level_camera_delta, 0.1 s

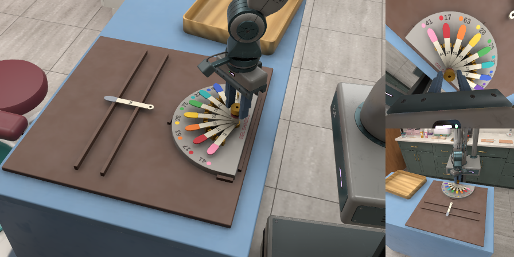R 109 697 748, 1 100 -1, -60 1 80, 34. Camera 1657, 1 71 70, 100 -2 0

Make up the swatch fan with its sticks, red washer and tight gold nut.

R500500500500445500500
